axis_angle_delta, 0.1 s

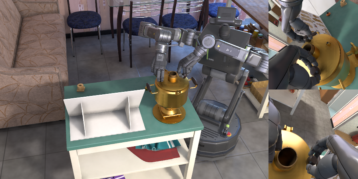R 615 -160 993, -1 0 -100, 94 35 -1, 18, tips 15 31 124, 24 64 124, 6 64 125, -9 40 59, -21 40 53. L 519 -63 996, 0 1 -100, -77 64 1, 18, tips 16 -31 124, 24 -64 125, 5 -64 125, -10 -41 59, -21 -40 53. Base. Camera 1799 414 1975, -66 -41 -63, -53 85 0

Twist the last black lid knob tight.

right position: 0.1 0.0 0.1; rotation: 0.00 0.00 -1.00 25.9; gripper: 0.3; thumb: 0.2 1.7 -0.5; index: -0.1 -0.6 -0.1; middle: 0.0 -0.9 -0.4; ring: -0.1 0.1 -0.2; little: 0.0 0.0 0.0
left position: 0.1 0.0 0.0; rotation: -0.02 0.00 -1.00 25.9; gripper: 0.3; thumb: 0.0 -1.5 -0.5; index: -0.1 0.6 -0.2; middle: 0.0 0.7 -0.3; ring: 0.0 -0.1 -0.2; little: 0.0 0.0 -0.1
base: 0.0 0.0 0.0
